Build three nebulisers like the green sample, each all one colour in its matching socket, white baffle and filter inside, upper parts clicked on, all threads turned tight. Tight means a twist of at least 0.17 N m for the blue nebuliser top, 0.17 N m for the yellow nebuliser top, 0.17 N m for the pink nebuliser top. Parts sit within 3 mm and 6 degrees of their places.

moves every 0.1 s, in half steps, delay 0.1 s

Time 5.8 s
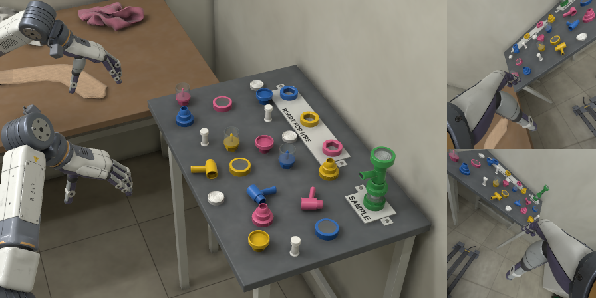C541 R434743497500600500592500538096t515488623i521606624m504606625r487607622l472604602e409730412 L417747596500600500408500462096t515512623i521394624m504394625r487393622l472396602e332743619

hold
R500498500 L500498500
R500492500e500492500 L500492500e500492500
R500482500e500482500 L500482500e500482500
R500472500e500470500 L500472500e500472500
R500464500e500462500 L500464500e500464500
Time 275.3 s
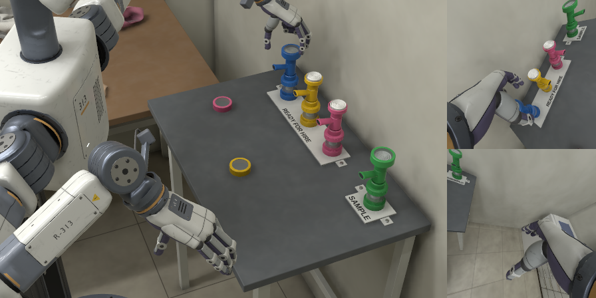C541 R487715433500600500599500487096t515488623i521606624m504606625r487607622l472604602e404697385 L535745627501600500403501525075t515498625i524408625m507408625r490460566l479461560e435701665

L457554406499530502500
L456554408499530502500
L454554407499532502500
L455554405500532500500
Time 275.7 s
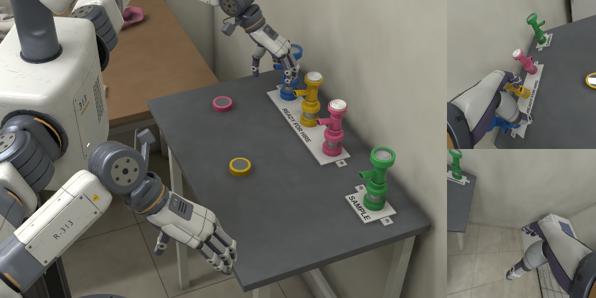C541 R487715433500600500599500487096t515488623i521606624m504606625r487607622l472604602e404697384 L526755608500600500411500545075t515498625i524408625m507408625r490460566l479461560e436701665

L457554406500530500500
L457554406498530499500
Re501500498 L456554408498530499500e551488488
L456556408500530500500e565484484
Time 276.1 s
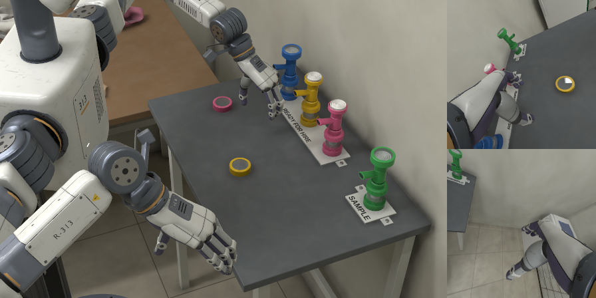C541 R487715433500600500599500487096t515488623i521606624m504606625r487607622l472604602e405697384 L517766590501600500422501563075t515498625i524408625m507408625r490460566l479461560e445700663

L459558414500528500500e569494480
Re502502501 L461566423499522502500e569510475
Re500498500 L471568437499516502500e562520476
L481556461e544520479
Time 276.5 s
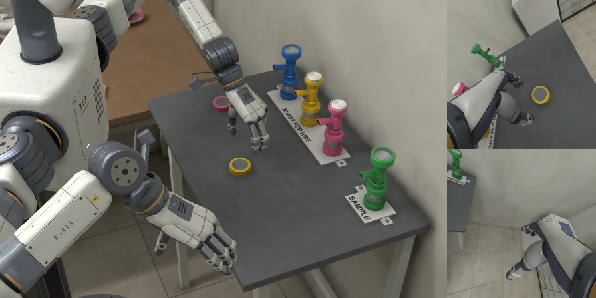C541 R487715433500600500599500487096t515488623i521606624m504606625r487607622l472604602e405697384 L510777575500600500433500574075t515498625i524408625m507408625r490460566l479461560e455700660

L491542483e526514487
L499522497
hold
hold
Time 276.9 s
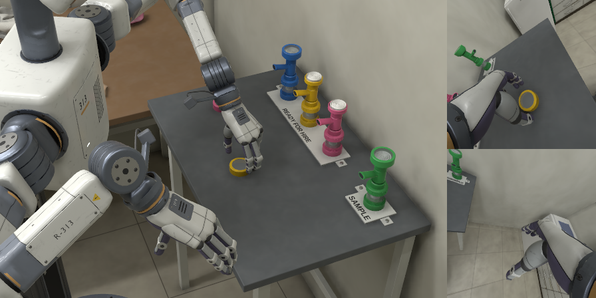C541 R487715433500600500599500487096t515488623i521606624m504606625r487607622l472604602e404697384 L508786570500600500436500577075t515498625i524408625m507408625r490460566l479461560e462702657

hold
hold
hold
L500508500t500496500i500506500m500505500
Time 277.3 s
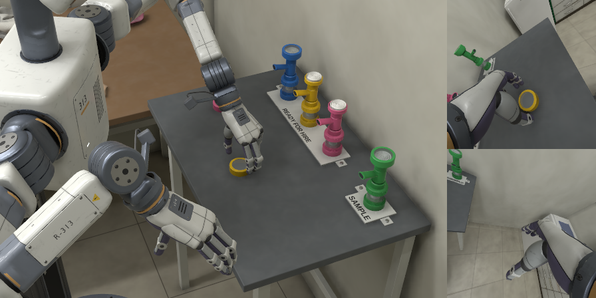C541 R487715433500600500599500487096t515488623i521606624m504606625r487607622l472604602e404697384 L508786570500600500436500577075t515498625i524408625m507408625r490460566l479461560e462702657

L498518499
L498524499t500496500i500506500m500505500
L500522500t500496500i500506500m500505500
L502514501t500496500i500506500m500505500
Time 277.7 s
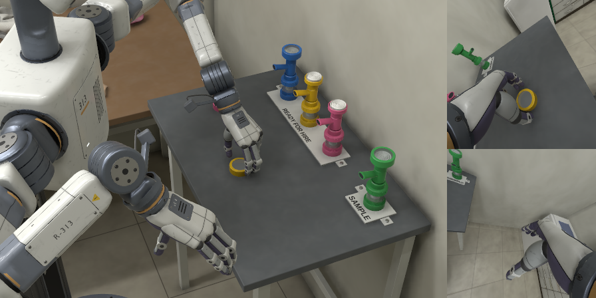C541 R487715433500600500599500487096t515488623i521606624m504606625r487607622l472604602e404697384 L507789570500600500436500577066t515495625i524414625m506413625r490460566l479461560e463704656

L500506500i500505500m500505500
Lt500496500i500505500m500505500
Lt500496500i500505500m500505500
Lt500496500i500505500m500505500
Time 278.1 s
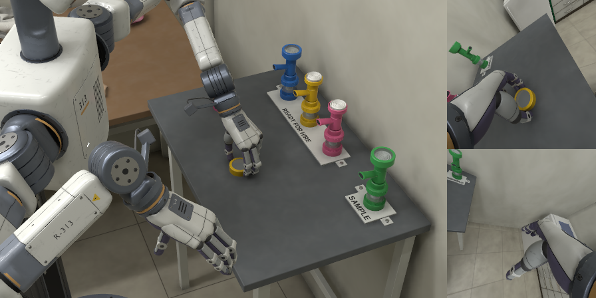C541 R487715433500600500599500487096t515488623i521606624m504606625r487607622l472604602e404697384 L507790570500600500436500577056t515490625i524420625m506419625r490460566l479461560e463704656

L500498500t500496500i500505500m500505500
L502488501t500501500i500499500m500505500
L502474504t500495500i499502500m500502500
L508450509500498500500t501488499i499504500m500503499r500500497l500500498
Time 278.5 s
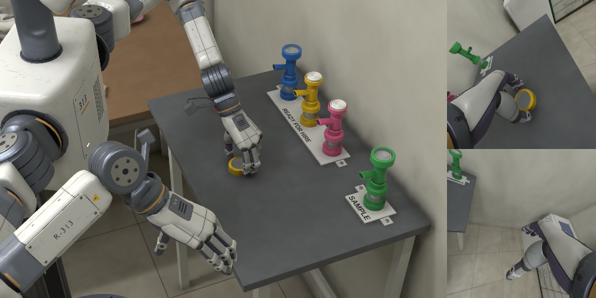C541 R488715433500600500599500487096t515488623i521606624m504606625r487607622l472604602e404697384 L508790570500600500436500577051t515490625i524424625m506424626r490460566l479461560e463704656

L518428517500492500500t501483498i499507499m500505498l501500497
L531418530500484500500m500506498r500500497
L544418544500478500500t501484498i499510499m500509498r500500497l501499497
L556424555500476500500r500500497
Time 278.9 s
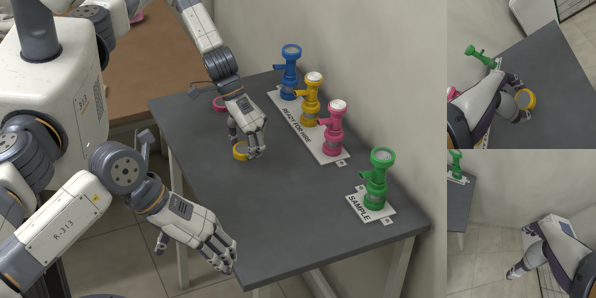C541 R487715433500600500599500487096t515488623i521606624m504606625r487607622l472604602e404697384 L512775574500600500430500572048t515487624i524424625m507423625r490460563l479461557e455700660

L564430562500474500500r500500497l500500498
L569438565500474500500i499509498r500500497l500500498
L571442569500472500500
L571448569500474500500r500499497l500499498
